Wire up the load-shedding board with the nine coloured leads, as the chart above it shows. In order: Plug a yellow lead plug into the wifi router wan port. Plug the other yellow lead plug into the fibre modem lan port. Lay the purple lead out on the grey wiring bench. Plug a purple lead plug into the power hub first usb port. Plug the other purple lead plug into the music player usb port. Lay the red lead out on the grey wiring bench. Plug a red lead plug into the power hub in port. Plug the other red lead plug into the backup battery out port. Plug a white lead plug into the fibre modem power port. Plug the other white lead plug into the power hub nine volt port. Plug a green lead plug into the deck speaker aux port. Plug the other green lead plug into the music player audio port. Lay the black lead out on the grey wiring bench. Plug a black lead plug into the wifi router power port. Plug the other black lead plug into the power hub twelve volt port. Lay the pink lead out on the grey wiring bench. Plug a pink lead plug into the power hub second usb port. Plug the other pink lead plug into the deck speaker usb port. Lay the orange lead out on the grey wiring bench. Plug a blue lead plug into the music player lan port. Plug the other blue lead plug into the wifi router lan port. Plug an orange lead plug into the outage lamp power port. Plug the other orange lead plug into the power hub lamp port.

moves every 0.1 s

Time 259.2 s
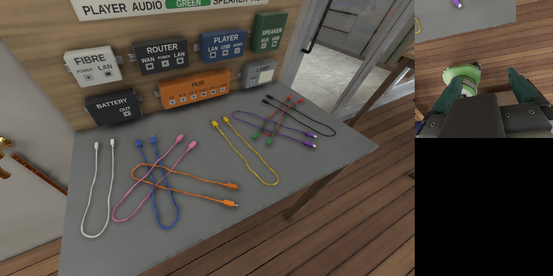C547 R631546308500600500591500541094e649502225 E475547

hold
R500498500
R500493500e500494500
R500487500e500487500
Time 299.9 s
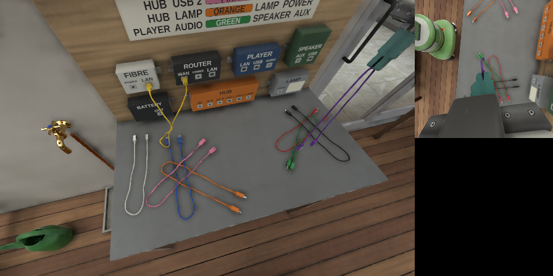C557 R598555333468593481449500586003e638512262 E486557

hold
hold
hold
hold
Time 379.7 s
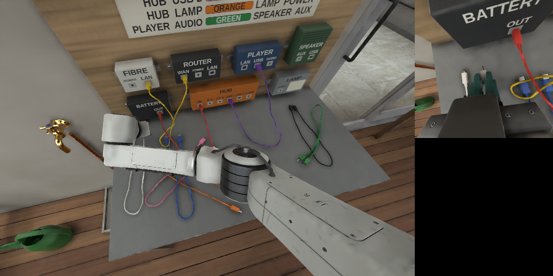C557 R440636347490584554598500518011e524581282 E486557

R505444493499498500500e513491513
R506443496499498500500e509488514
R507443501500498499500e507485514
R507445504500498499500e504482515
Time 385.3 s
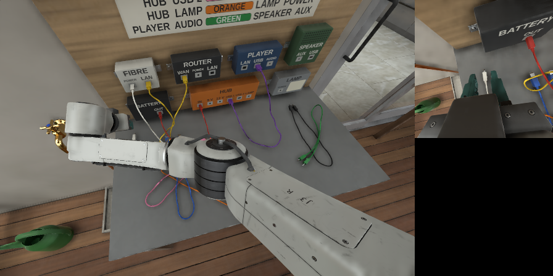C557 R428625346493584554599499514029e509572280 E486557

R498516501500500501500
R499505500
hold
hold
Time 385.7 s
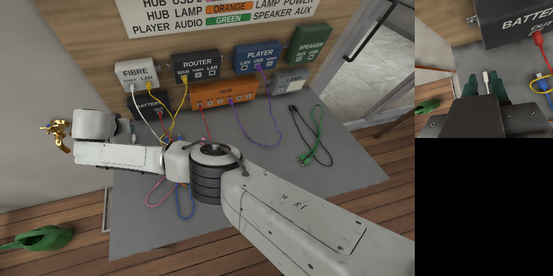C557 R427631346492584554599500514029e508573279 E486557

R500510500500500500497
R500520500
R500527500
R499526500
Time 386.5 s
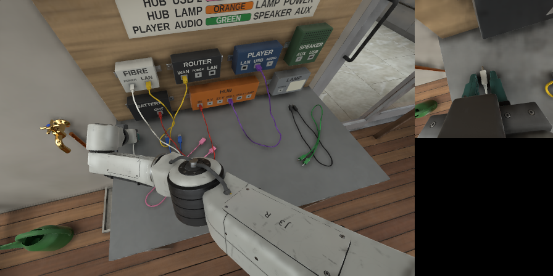C557 R427646346493584554599500513026e500573271 E486557

hold
R501500500500500500474
hold
hold
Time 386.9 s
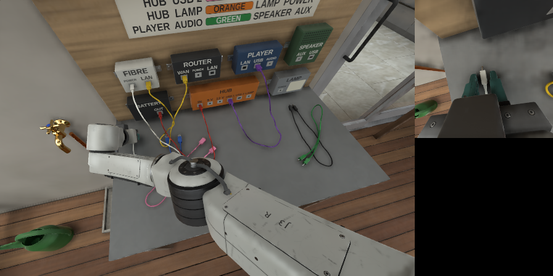C557 R427646346493584554599500513026e500573271 E486557

hold
hold
hold
hold
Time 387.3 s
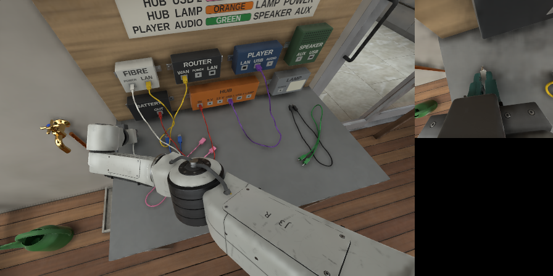C557 R427646346493584554599500513011e500573271 E486557

hold
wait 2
R503485498
R508470496500499500500
R519464493
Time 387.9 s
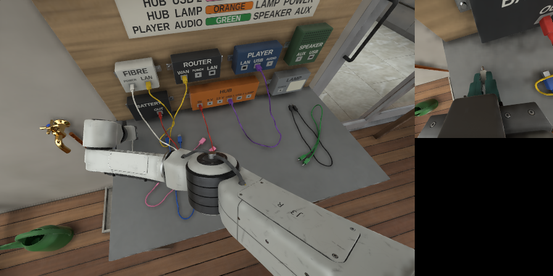C557 R429638345492584554599500514011e507575275 E486557

R528466488500499500500
R538470485
R546475483500499500500
R551482482
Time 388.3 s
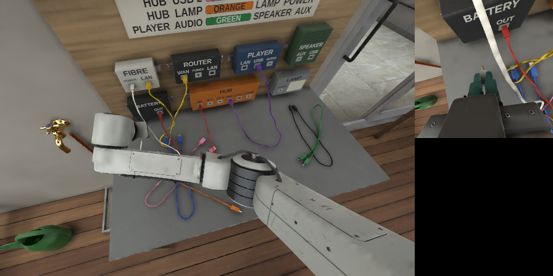C557 R445626338491584554599501516011e528586280 E486557

R553487484500499499500
R554491490500499499500
R555493498500498499500
R556496505500498499500
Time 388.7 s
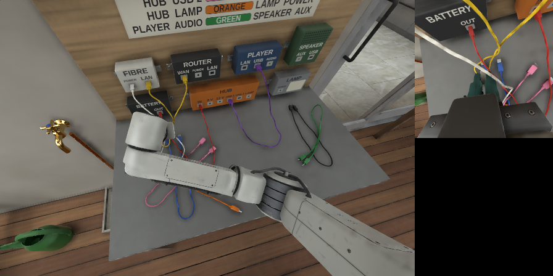C557 R468622335490584554598500518011e546597274 E486557

R556498510500498499500e539515485
R555499513500498500500e537512485
R555499514500498500500e534511483
R554499515e530510482
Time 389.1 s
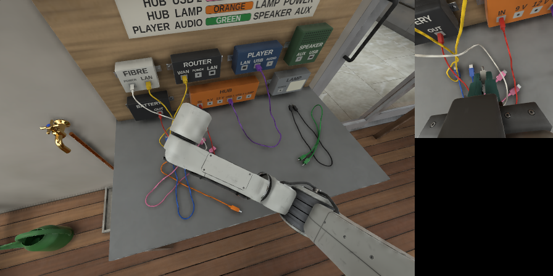C557 R491622341488584554598500521011e562603266 E486557

R554499516500499499500e527507484
R551499521500498500500e525503490
R547499528500498500500
R532500538
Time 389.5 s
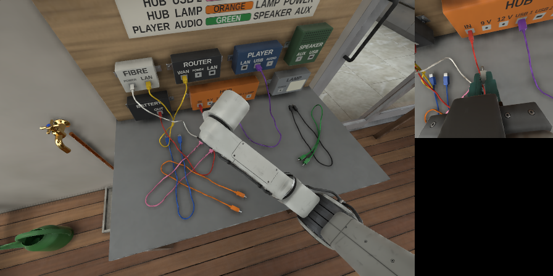C557 R512622351487584553597500524011e573605262 E486557

R512500548
R497506550
R491513546e493476532
R491520534
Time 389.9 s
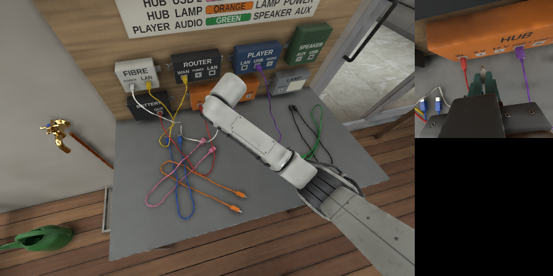C557 R511625369487584553597500524011e572596275 E486557

R494523521
R496518509
hold
R499501500
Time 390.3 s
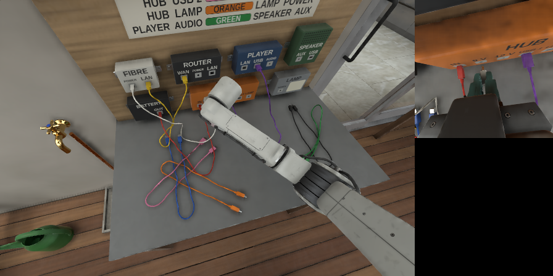C557 R510632374487584553597500524011e570594277 E486557

hold
hold
R499500502500499500500
R498499505
R498499507
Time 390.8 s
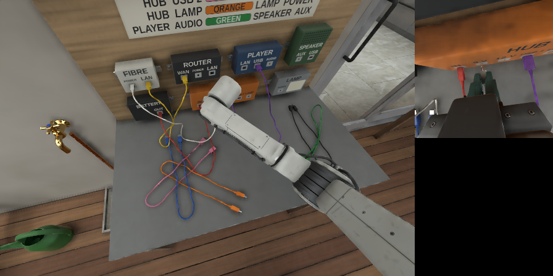C557 R509632376487584553597500524011e570593278 E486557

R498499507
R499499506
R498499506
R498499508
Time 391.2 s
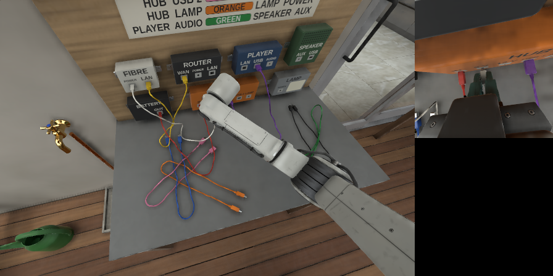C557 R509632378487584553597500524011e568592280 E486557

R498499509
R498500510
R498500510
R498499509
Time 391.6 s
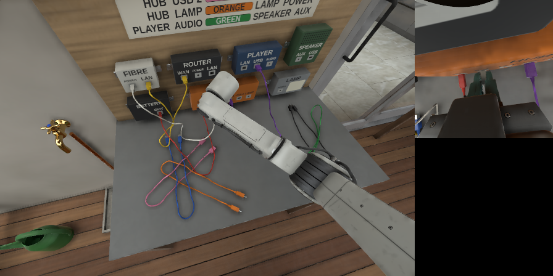C557 R508632379487585551597500524011e567590282 E486557

hold
hold
R499499504
R500499499
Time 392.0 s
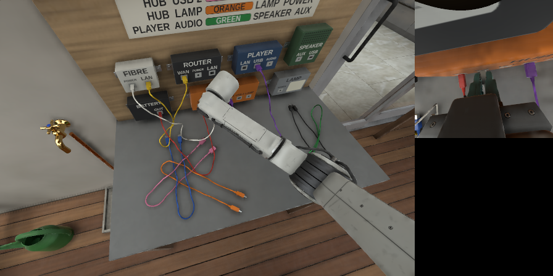C557 R509632379487584552597500524011e567590282 E486557

hold
R500499499
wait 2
R500499499500500500515
hold
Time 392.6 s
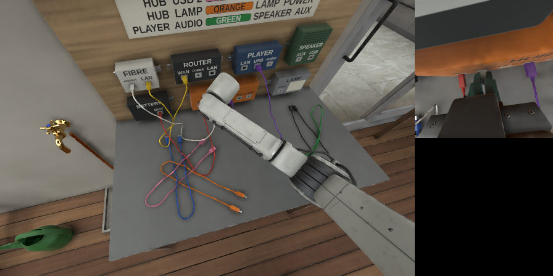C557 R509632379487584553597500524011e568591281 E486557

hold
hold
hold
hold
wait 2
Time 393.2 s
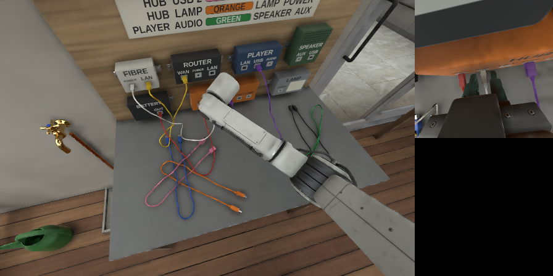C557 R509632379487584553597500524026e568591280 E486557

R503487490
R506475478500500500503e514507491
R509470465500497500500e520512483
R512472457500492500500e521516476
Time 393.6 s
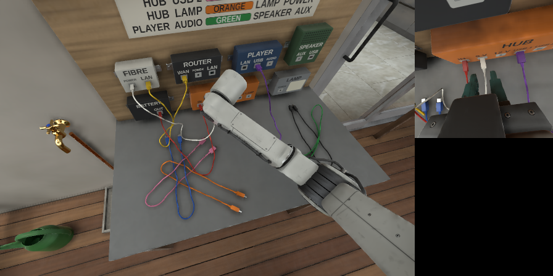C557 R511622368485584553596500527029e573594276 E486557

R518478453500485500500e525519468
R525486454500480500500e528518464
R534493460499476500500
R541496467499473500500
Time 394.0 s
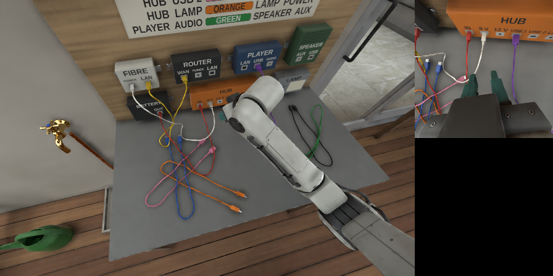C557 R523616350470583546584500554029e584602262 E486557

R546498473499472500500
R546499477499472500500
R546500480499472500500
R546500482499472500500e537485489
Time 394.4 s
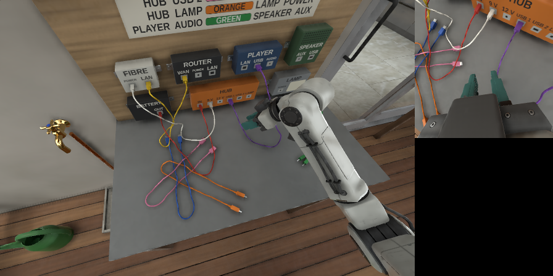C557 R540616342456584533560500580029e597602251 E486557

R545501484500472500500e537481494
R546501485500472500500
R546501485499471500500
R547501486499471500500
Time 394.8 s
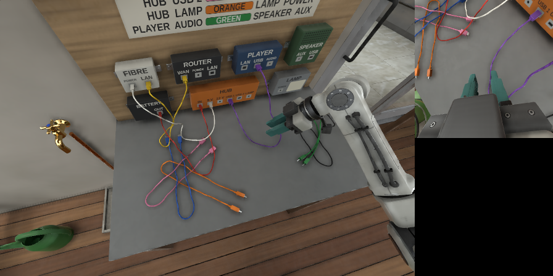C557 R561617334446584510518500598029e611594249 E486557

R548503486500472500500
R548504486500473500500
R550507485500473500500e526470505
R552510484500473500500e529464506
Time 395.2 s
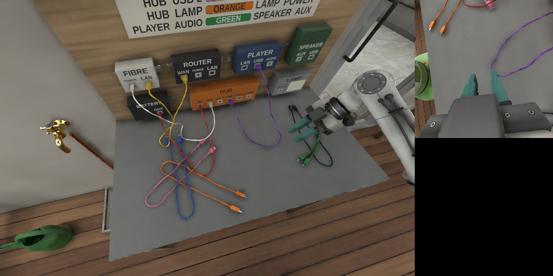C557 R581620328446584488478500598029e622583250 E486557

R551515485500475499500e527463506
R545520487500479499500e516474506
R532523490500485500500e505490505
R518523494500491500500e498500503
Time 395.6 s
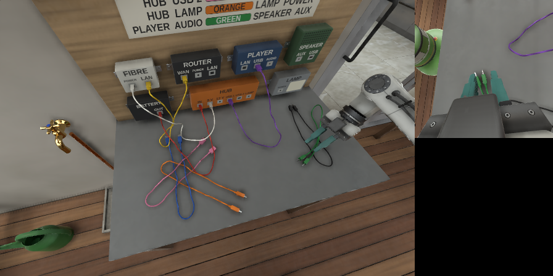C557 R598628323451583474453500588029e629573252 E486557

R507515497
R502506499500499499500
R500501500
hold
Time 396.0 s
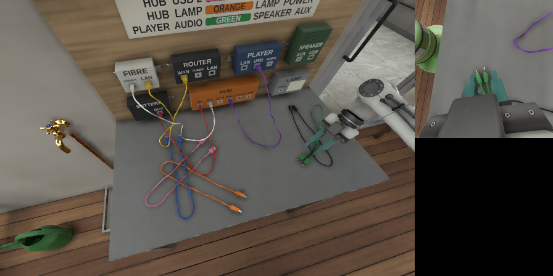C557 R599631323452584473451500587029e628574253 E486557

hold
hold
R495503497500500500491
R491507494
R489509493500499500500
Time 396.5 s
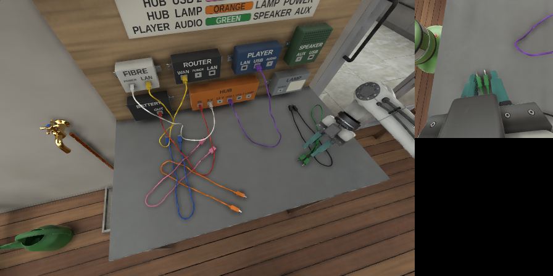C557 R596633321452584473451500587029e628575252 E486557

R490510493
R490510493
R490510494500499500500
R491511495
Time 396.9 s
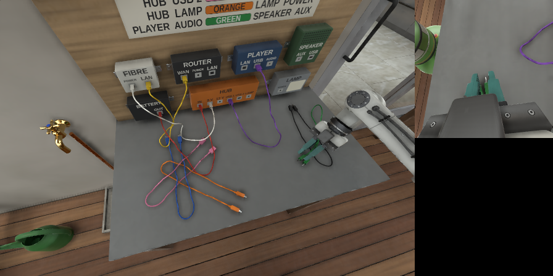C557 R592637319453584473450500587020e626578250 E486557

R492512495
R494513495
R496514497
R499514499
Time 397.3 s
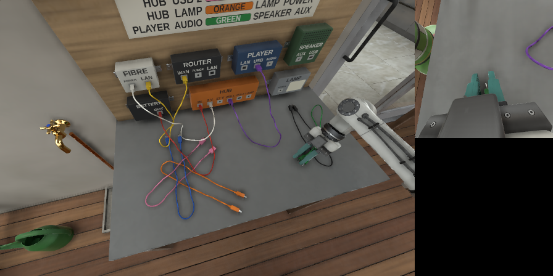C557 R590643317453584472450500587020e624581248 E486557

R501513501
R506508504
R511503506
R514499508
